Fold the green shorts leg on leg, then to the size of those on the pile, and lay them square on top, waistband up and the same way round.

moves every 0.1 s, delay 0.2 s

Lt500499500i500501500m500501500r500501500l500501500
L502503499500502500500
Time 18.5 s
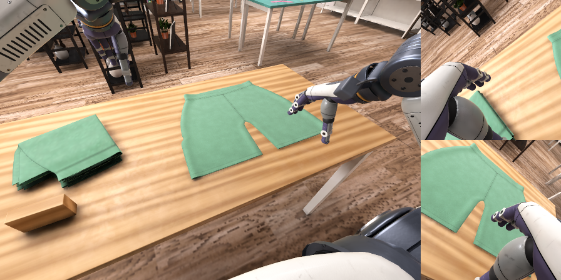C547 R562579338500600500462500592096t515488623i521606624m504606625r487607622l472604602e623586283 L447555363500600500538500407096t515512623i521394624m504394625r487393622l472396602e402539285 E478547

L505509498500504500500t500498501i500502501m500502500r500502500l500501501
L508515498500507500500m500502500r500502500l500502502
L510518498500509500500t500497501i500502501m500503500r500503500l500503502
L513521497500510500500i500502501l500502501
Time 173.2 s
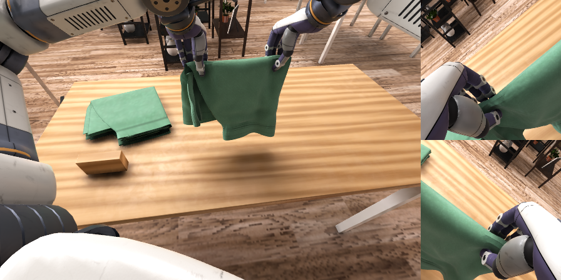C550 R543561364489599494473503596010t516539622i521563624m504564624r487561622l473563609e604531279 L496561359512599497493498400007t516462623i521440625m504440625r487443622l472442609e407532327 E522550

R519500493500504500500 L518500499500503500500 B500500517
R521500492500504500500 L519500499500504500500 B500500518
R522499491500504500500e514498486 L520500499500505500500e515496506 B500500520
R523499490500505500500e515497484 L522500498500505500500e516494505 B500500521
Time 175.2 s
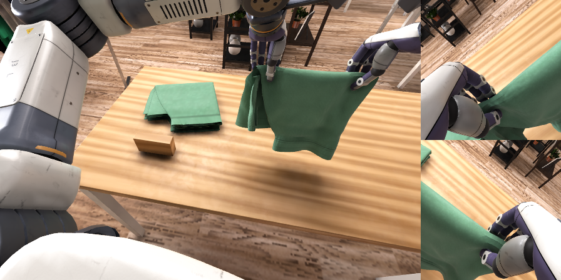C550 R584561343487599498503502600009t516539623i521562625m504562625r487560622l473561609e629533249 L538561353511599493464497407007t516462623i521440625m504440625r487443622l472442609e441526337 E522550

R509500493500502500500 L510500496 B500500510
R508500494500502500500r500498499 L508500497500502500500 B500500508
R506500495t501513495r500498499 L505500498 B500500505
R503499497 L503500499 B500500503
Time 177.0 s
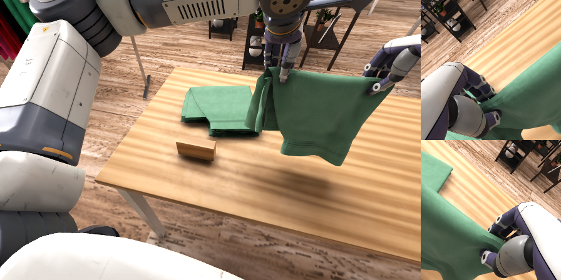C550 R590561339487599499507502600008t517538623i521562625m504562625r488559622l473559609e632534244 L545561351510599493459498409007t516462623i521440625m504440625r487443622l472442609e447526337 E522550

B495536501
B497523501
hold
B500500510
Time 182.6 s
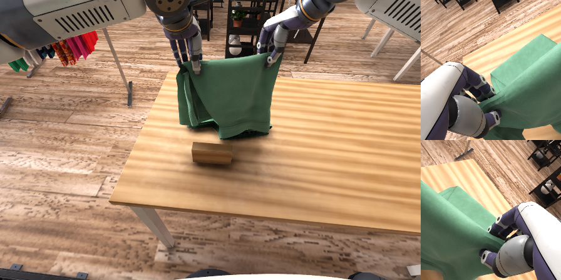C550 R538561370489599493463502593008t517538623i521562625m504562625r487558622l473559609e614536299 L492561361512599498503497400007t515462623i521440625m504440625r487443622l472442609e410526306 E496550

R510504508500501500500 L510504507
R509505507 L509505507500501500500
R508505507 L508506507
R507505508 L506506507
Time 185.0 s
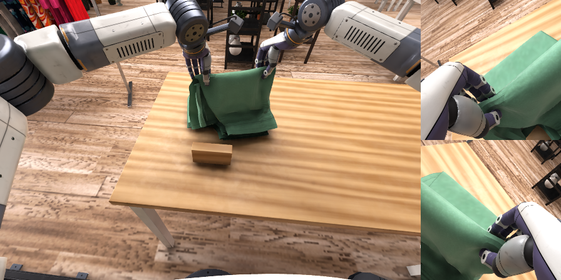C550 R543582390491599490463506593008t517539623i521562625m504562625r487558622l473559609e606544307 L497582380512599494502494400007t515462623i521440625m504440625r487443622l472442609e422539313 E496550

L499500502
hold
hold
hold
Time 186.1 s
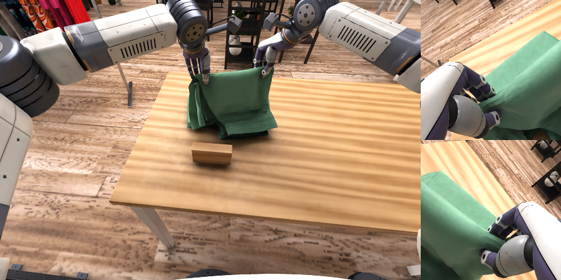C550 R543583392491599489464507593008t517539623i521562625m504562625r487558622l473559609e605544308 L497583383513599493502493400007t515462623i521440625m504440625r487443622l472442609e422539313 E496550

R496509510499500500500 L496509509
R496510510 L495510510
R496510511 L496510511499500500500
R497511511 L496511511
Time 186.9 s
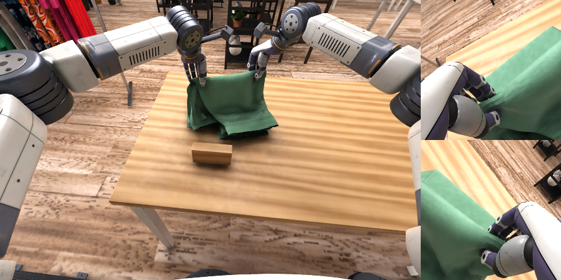C550 R540591400491599488464508593008t517539623i521562625m504562625r487558622l473559609e597548313 L494591391513599492502492400007t515462623i521440625m504440625r487443622l472442609e425544314 E496550

R497513511 L497513511e507506502
R497513510 L497513511501500501500e506508501
R498512510501500500500 L497513510e505509501
R498512510 L497512510501500500500
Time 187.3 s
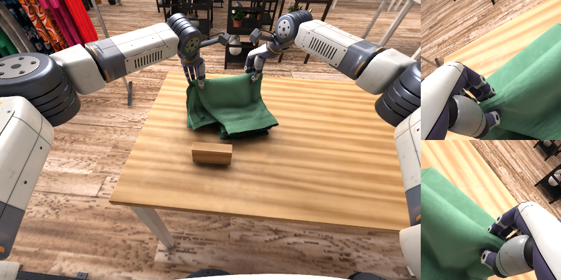C550 R538596405491599488464508593008t517539623i521562625m504562625r487558622l473559609e592549316 L493596396512599492502492400007t515462623i521440625m504440625r487443622l472442609e428546315 E496550

R499513509501500500500 L498513509501500500500
R499512509 L498513509
R499511509502500500500 L498512508501500500500
R499511508 L498510508
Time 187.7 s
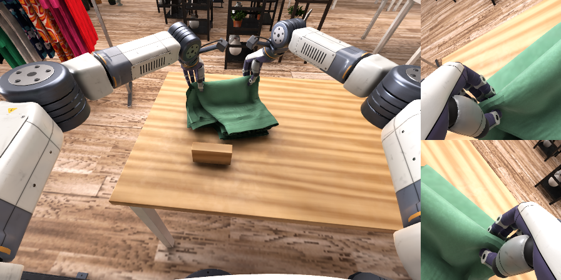C550 R537602409491599489464507593008t517539623i521562625m504562625r487558622l473559609e587553318 L492602400512599493502493400007t515462623i521440625m504440625r487443622l472442609e431550316 E496550

R500510506 L499510506501500500500
R500508505 L499509505
R500505503500500501500 L500505503501500500500
hold
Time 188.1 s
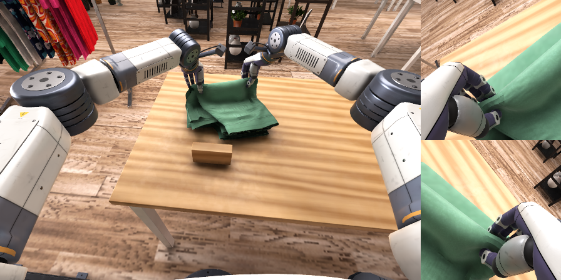C550 R537606412491599490464506593008t517539623i521562625m504562625r487558622l473559609e584556319 L491606403512599495502494400007t515462623i521440625m504440625r487443622l472442609e433553316 E496550

R501500500 L500500500
hold
hold
R500502502 L500502502
R500503503 L499504504
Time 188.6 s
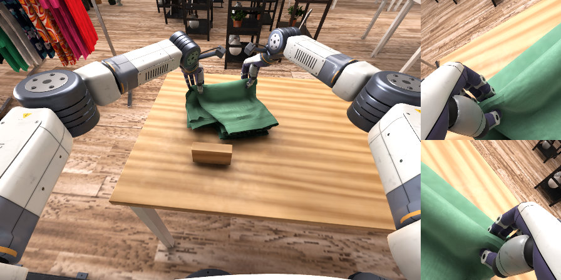C550 R537607412490599490464505593008t517539623i521562625m504562625r487558622l473559609e584556319 L491607403512599495502495400007t515462623i521440625m504440625r487443622l472442609e433553316 E496550

R500505504500501500500 L499505505
R501506505 L499505506500501500500
R501507505 L500506507
R500507505500501500500 L499507507500501500500
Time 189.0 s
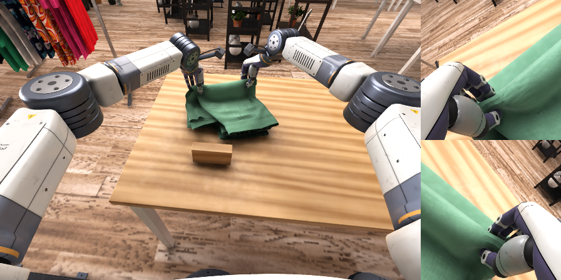C550 R537608413490599490464506593008t517539623i521562625m504562625r487558622l473559609e582557320 L491608405512599495502495400007t515462623i521440625m504440625r487443622l472442609e435554316 E496550

R500508506500502499500 L499508507500501500500
R500508506 L499508507
R499509506501501500500 L498509508500501500500
R500509505501501500500 L499508508
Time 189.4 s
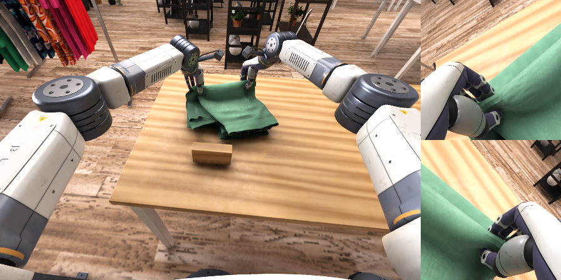C550 R537611416490599490466506594008t517539623i521562625m504562625r487558622l473559609e579558321 L491611408512599495500495400007t515462623i521440625m504440625r487443622l472442609e438556316 E496550

R500509505500501500500 L499508507
R500508505 L499508506
R500508504 L498509505
R500508504 L498508505
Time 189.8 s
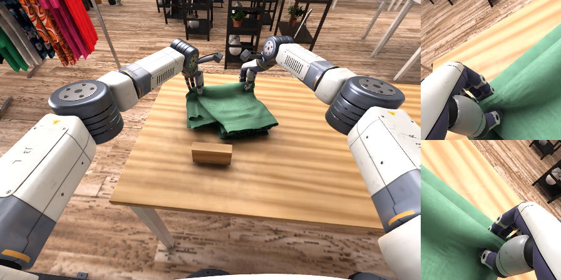C550 R536615418490599491467505594008t517539623i521562625m504562625r487558622l473559609e575560322 L490614411512599494499494400007t516462623i521440625m504440625r487443622l472442609e443559316 E496550

R500508503 L499507504
R500509503 L499507504
L499507503
hold
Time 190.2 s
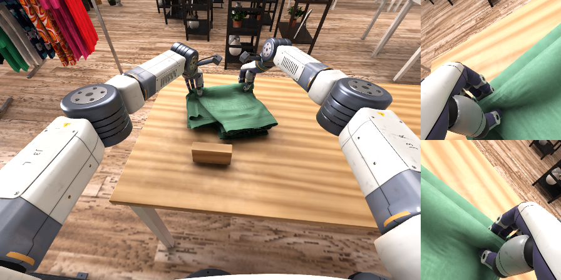C550 R536616420490599491467505594007t517539623i521562625m504561625r487558622l473559609e570561323 L490617413512599495499495400008t516462623i521439625m504440625r487443622l472442609e448561317 E496550

Rm500497499
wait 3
R501503501t499512496 L499502502
R501501501t499506498i500495498m500499499r500501499l500502500 L499500502t500494498i500506499m500502499r500499500l500498501
R500501502500500500500t498496501i500500499m500502500r500505499l500506500 L500500502t499503500i499500500m500498500r500494500l500493501
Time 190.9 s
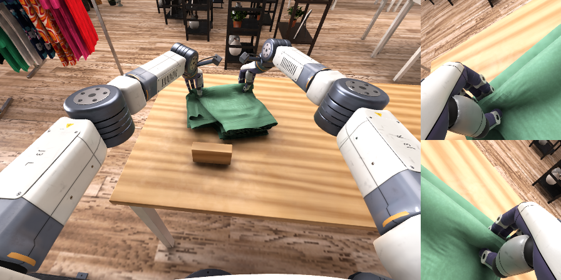C550 R536617420490599491467505594007t517539623i521561625m504561625r487558622l473559609e570562323 L490617413512599495499495400008t516462623i521439625m504439625r487443622l472442609e448561316 E496550

R500501503501500500500t498489501i500505500m500506500r500509500l500509500 L499501503501500501500t499511501i500495500m500494500r500491499l499489500
R500502504t498487501i500507501m500507501r500509500l500509500 L499501503502501500500t499512501i500493500m500493500r500490499l500492500
R500501503501500500500t498488501i500507501m500506501r500506500l500506500 L499500503502501500500t499511501i500493500m500494500l501494500
R499500502501500501500t498489500i500507500m500505500r500505500l500505500 L500500503t499510501i500494500m500495500r500495500l501495500
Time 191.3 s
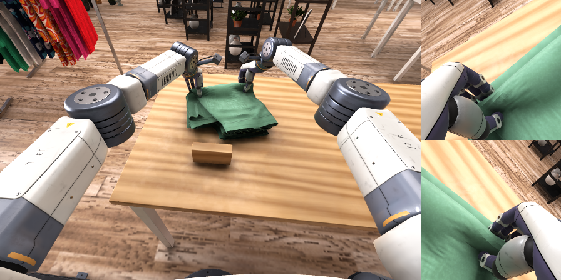C550 R536616420490599492467504594018t516531624i521565625m504565625r487565622l473567609e570561322 L489617413512599495499495400019t516469624i521436625m504435625r487436622l472433609e449560316 E496550

R499500502502500501500t499489500m500504500r500505500l500505500 L501500503501500500500t499510500i500495500m500495500r500495500l500493500
R499501503t499491500m500504500r500505500l500505500 L501500502502500500500t499509500m500496500r500495500
R499500503t500491500i500504500m500505500r500506500l500506500 L499500503t500509499i500495500m500495500r500494500l500494500
R498500503501500500500r500504500 L498501503502500500500t500503500
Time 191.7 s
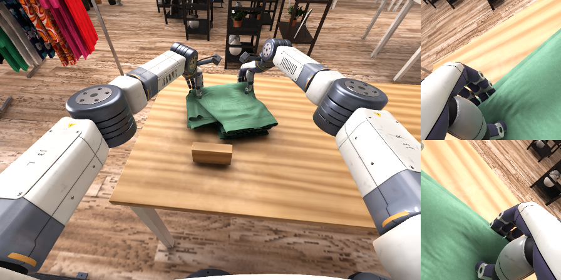C550 R536617421489599494467502594039t515518624i521573625m504572625r487572622l473574609e569562323 L489616414512599497498497400038t515482624i521428625m504428625r487428621l472426610e449561316 E496550

R499500503502500500500t500493499i500505500m500505500r500505500l500505500 L500501503i500495500m500495500r500495500l500495500
R500500503502500501500 L500500502
R500500503t501495500i500505500m500505500r500505500l500505500 L500500502501500500500t501502500i500495500m500495500r500495500l500495500
R500501503501500501500 L499500503502500500500
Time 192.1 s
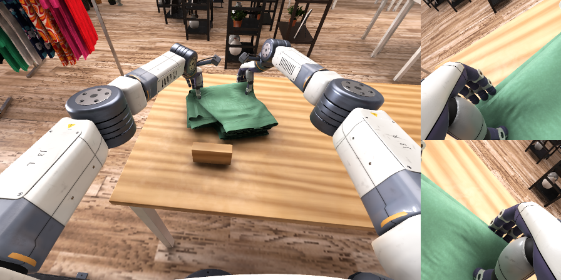C550 R536617422489599495467501594052t514510624i521578625m504577625r487578622l473580609e568562323 L489617416512599499498500400049t515487624i521422625m504423625r487422621l472420610e449561316 E496550

R499501502t501496500i500505500m500505500r500505500l500505500 L499501503t501505500i500495500m500495500r500495500l500495500
R499500502502500500500m500504500l500503500 L499500503501499500500
R499500503t500496500i500505500m500505500r500505500 L500500503501500500500t500506500i500495500m500495500r500495500l500496499
R500500503502500500500m500504500l501500501 L500500503502500500500t499505500m500496500
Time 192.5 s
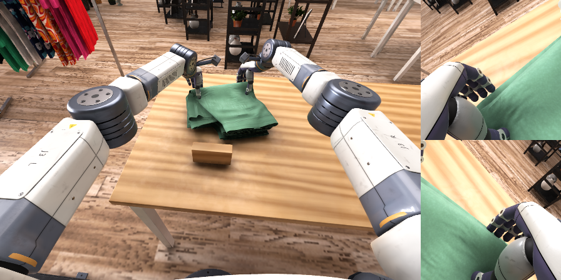C550 R535616424488599497467499594064t515505624i521584625m504584625r487584622l472587609e567562323 L489617417512599501499501400059t516491624i521416625m504417625r487416621l472413610e450561316 E496550

R500500503 Lt499504500
Rt499500500l500502500 L499501501501500500500l501500500
R500500501501500501500t499502501l499502499 L500500501501500500500
R500497500502500501500 L500497501502500500500
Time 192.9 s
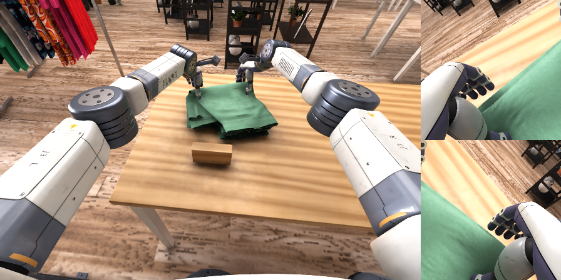C550 R535616425488599499467497594070t515502624i521587625m504587625r487587622l473587610e566562323 L489616418512599503499503400068t515496624i521413625m504413625r487413621l472411609e450561316 E496550

R500493499503500502500t500503501 L500492500504500500500t499500500
R501486499504500502500t500503500 L500484499505500500500t500499500l500499500
R501479497505500502500t500503500e527490496 L500478496505500500500t500498500e474485502
R501472495505500501500 L501472494505500500500e475482501
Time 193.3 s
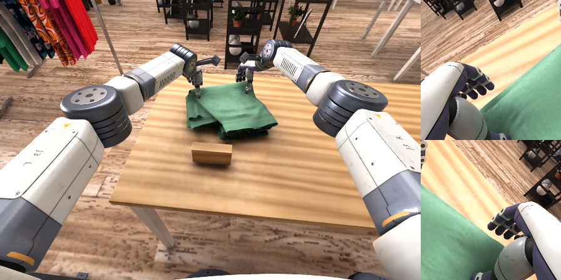C550 R535614424486599503467493594067t515505625i521587625m504587625r487587622l473586610e572562322 L489613418512599508499508400068t515496624i521413625m504413625r487413621l473411609e444560316 E496550

R502470493505500502500 L501471492505500500500e477482501
R501480494 L501480494t500499500e486488500
R500492498
hold
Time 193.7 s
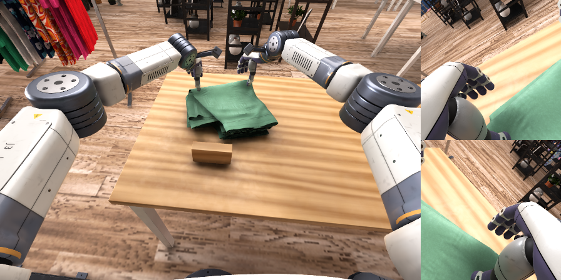C550 R536603423484598509467486594066t515506625i521587625m504587625r487587622l473586610e581558320 L489603416512598514499514401067t515495624i521413625m504413625r487413621l473410609e437555316 E496550

hold
R500500500
R500500497t500502500i500498500m500499500r500499500 L502500497t500499500i500501500m500501500r500501500l500501500
R501501495499500499500t500507500i500495500m500498500 L503502494499500500500
